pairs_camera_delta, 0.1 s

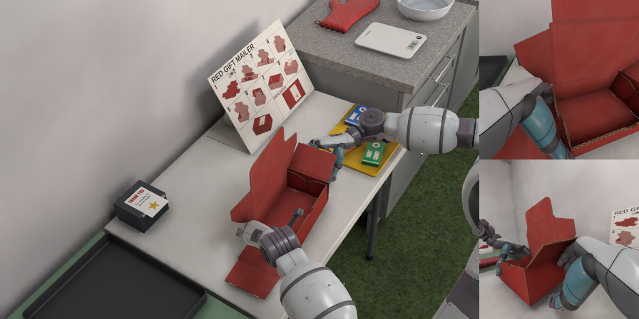R 230 51 1765, -40 92 -2, -90 -40 -18, 67, tips 21 15 153, 29 104 155, 6 101 154. L 94 230 1632, 39 31 87, 84 26 -47, 119, tips 20 19 149, 28 -135 150, 6 -128 153. Base. Camera 1338, -8 -72 -69

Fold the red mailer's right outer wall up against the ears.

R: position x=+4 y=+11 z=+5 rotation rx=-5.7 ry=+7.8 rz=-0.9 grip=-1 thumb thumb_x=+0 thumb_y=+0 thumb_z=+0 index index_x=+0 index_y=-1 index_z=+0 middle middle_x=+0 middle_y=+0 middle_z=+0 | L: position x=+2 y=-3 z=+2 rotation rx=-2.3 ry=-0.5 rz=+1.5 grip=-4 thumb thumb_x=-3 thumb_y=-10 thumb_z=+1 index index_x=+1 index_y=+18 index_z=+5 middle middle_x=+0 middle_y=+4 middle_z=+0 | base forward=+0 left=+0 turn_left=+0.0
